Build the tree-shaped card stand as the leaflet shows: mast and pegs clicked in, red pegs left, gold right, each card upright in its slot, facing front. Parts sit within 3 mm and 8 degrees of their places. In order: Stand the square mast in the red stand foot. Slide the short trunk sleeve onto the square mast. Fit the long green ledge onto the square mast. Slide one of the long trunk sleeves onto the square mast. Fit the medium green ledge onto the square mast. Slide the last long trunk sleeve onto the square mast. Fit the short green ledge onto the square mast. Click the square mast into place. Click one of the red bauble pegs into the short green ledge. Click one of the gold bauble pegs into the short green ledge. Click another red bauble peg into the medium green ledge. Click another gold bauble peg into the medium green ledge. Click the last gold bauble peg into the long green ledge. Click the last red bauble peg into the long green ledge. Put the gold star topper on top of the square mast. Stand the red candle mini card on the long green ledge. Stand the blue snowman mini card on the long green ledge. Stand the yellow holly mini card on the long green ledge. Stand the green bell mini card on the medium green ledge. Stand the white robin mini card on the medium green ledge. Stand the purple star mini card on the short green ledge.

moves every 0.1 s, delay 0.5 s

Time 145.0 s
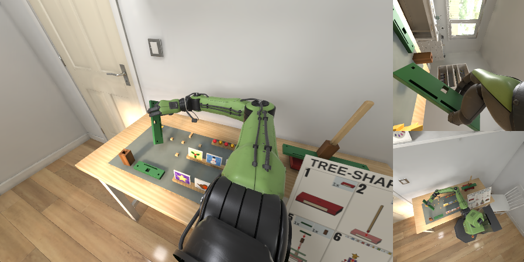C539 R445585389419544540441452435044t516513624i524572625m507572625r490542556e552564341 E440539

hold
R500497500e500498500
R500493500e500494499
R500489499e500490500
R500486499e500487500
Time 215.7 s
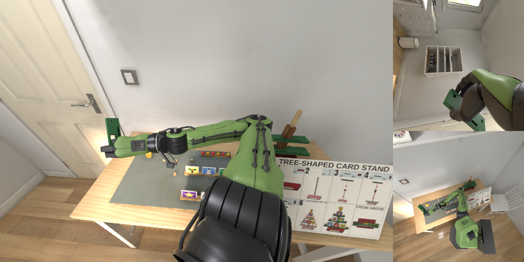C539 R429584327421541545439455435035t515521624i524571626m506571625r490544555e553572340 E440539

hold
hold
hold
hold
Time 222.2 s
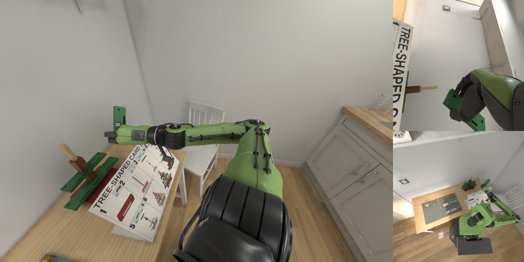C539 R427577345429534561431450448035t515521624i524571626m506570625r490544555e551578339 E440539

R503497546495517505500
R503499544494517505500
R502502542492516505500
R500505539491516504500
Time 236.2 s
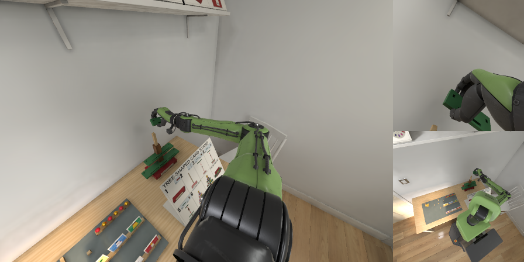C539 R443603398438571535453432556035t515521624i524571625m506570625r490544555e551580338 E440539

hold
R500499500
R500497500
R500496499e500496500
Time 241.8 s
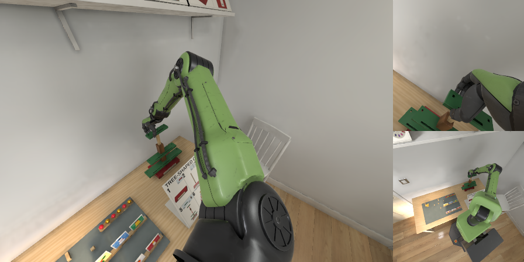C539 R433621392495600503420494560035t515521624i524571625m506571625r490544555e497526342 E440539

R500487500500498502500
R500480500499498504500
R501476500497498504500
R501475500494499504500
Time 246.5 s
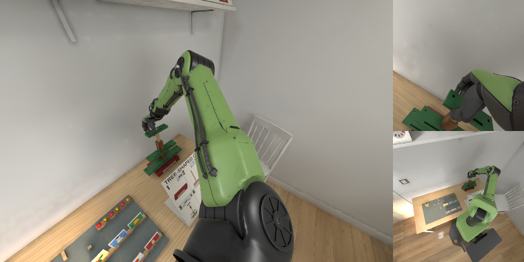C539 R433619393494600498421497562035t515521624i524571625m506571625r490544555e497525342 E440539

R500523500e499522500
R499527500e497524500
R499526500e497524500
R500524500e499523500
R501526499t502520496i499494499m499489497e501523501
R501526501t502522495i499492499m499488497e502523501
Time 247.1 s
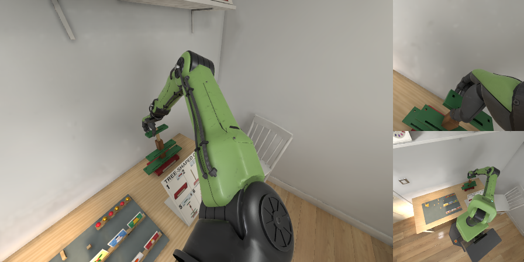C539 R433619393494600498421497562035t515521624i524571625m506571625r490544555e497527343 E440539

R500516502t501509498i499492498m500497500e504519500
R500506500t500503500i499491498m500498501e504510500
Rt500504500i499491498m500498501
Rt501508498m500497500
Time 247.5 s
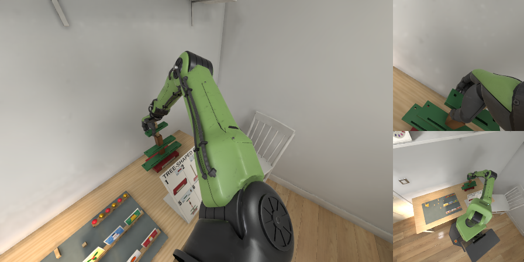C539 R433620393495600498422497562022t515529622i524569625m506564623r490544555e496527343 E440539

R501501499i500494499m500498500
Rt502509497i500495499m500499500
Rt502509497i500494499
Rt501507498i499495499
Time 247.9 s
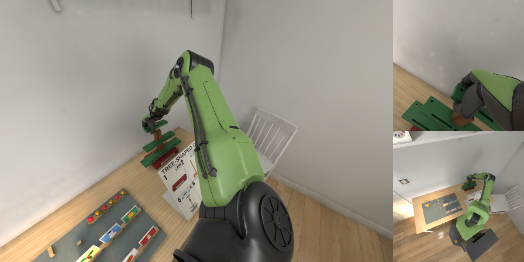C539 R433619393494600499421496562011t515535622i523565624m506559622r490544555e497525343 E440539

Rt500501500i500499500
Rt500499500i500501500m500501500
Rt500498500i500502500m500503500
Rt500497500i500503500m500504500
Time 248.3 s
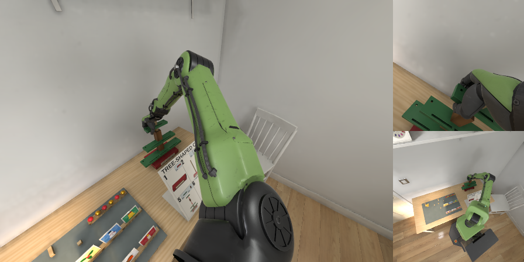C539 R433619393494600498421496562011t515535622i523565624m506558623r490544555e497525342 E440539

Rt500494501i500505500m500508501r500499501
Rt500482502i500515501m500518502r500498505
Rt500482502i500513501m500518502
Ri500508500m501514501r500499505
Rr500499505
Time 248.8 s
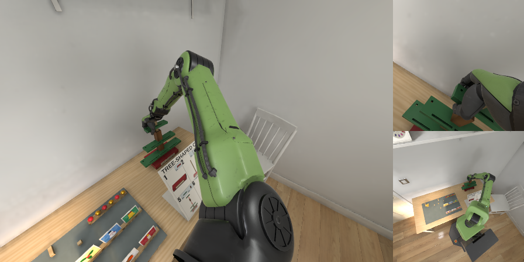C539 R433619393494600498421496562017t515532622i523567625m506560623r490544555e497525342 E440539

Ri500501500r500499505
Rr500499504
hold
Rt501499500
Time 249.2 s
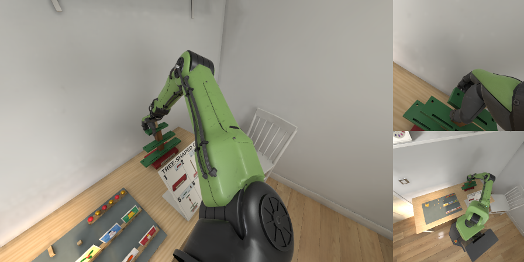C539 R433619393494600498421496562051t514514624i523581626m506579625r490542560e497525342 E440539

hold
hold
R498499498
R496498496500500501500
R495497492
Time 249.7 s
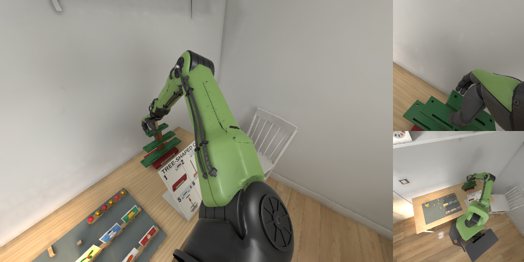C539 R433619393494600498421496562055t515512624i523582626m507581625r490540566e497525342 E440539

R494495490499499501500
R493491490499498501500
R493487491499498502500
R494485492499498503500
R495486493
R497491496499499501500
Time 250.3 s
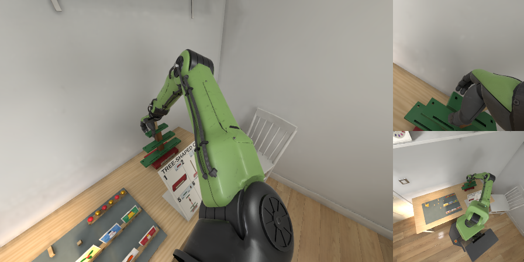C539 R431618390493600498421496562055t515512624i523582626m507581625r490540566e497524342 E440539

hold
hold
hold
R501495505501498500500t500505500i500496500m500495500
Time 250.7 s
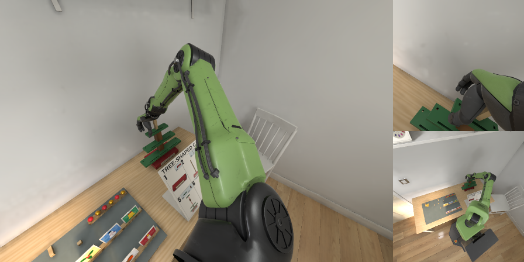C539 R428613387490599496420494560055t515512624i523582626m507581625r490540566e498520340 E440539

R501489510501497499500
R500486512501496498500t500505500i500495500
R499486512502496498500t500504500i500495500m500496500
R499486511502496498500t500504500i500494500m500496500
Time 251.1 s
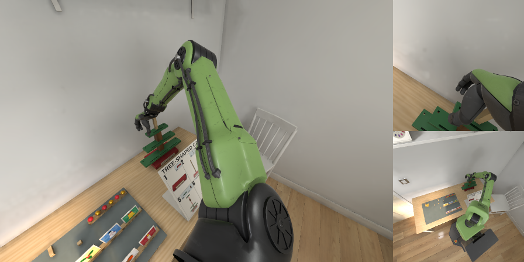C539 R428612386490599495419494559055t515512624i523582626m507581625r490540566e498520340 E440539

R500485510502495498500i500494500m500496500
R503484509501494497500t499504500i500494500m500496500
R505485509501493497500t499504500i500494500m500496500
R508485508501493497500t500504500i500494500m500496500
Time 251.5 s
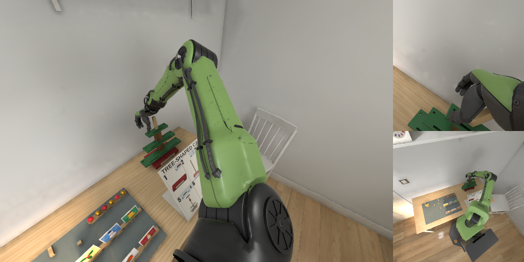C539 R428607390492600496417495555046t515517624i523577626m507576625r490540566e498520340 E440539

R509486507500493498500t500504500i500494500m500496500
R510486507500494498500t500504500i500494500m500496500
R510486508500495499500t500504500i500494499m500496500
R510486508500496499500t500505500i500494499m500496500
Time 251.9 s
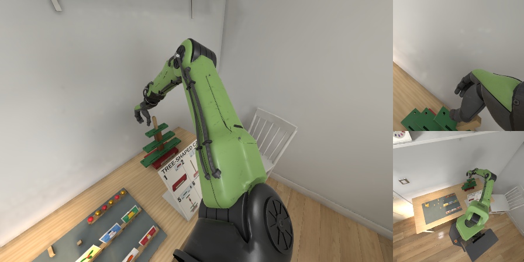C539 R429600395495600498412497548035t515521624i523570626m507571625r490540566e498519340 E440539

R511488508501496500500t500505500i500494500m500496500
R511493508501497500500t500505500m500496500
R511499507t500505500i500496500m500496500
R507505505t500505500i500494500m500496500
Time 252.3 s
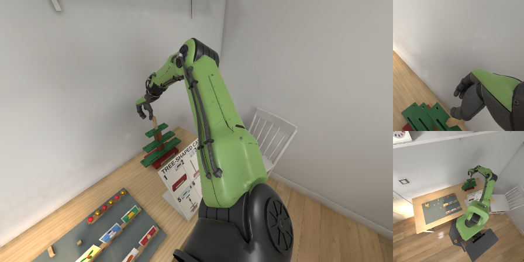C539 R433594398499600498408499539024t515525624i523563626m507566625r490540566e500519340 E440539

R503509503500501500500t500505500m500496500
R500509501500502500500t500505500m500495500
R499507500t500505500m500495500
R500504500t500505500m500495500
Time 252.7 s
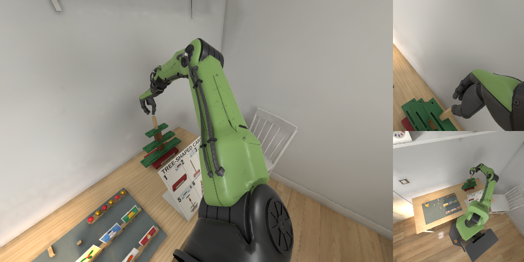C539 R438590402499600499406499534013t515531624i523556626m507561625r490540566e503520341 E440539

R500501500500500500500t500505500m500495500
Rt500504498i500497499m500498499
Rt501514495i498493497m499494497r500500498
Rt503524489i497488494m499490494r500500497
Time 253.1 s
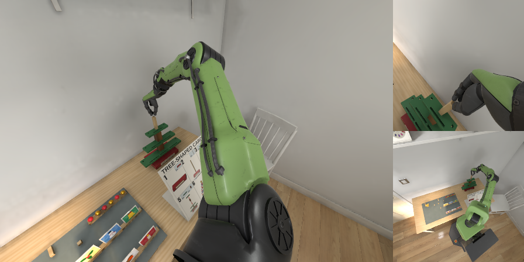C539 R439594403499600499407499536002t515537625i524551626m507556625r490540566e503521342 E440539

Rt502516494i498492497m499493497
Rt501506498i499497499m500498499r500500497
Rt500501500i499499500m499501501r500500497
R499502500500501500500t500500499
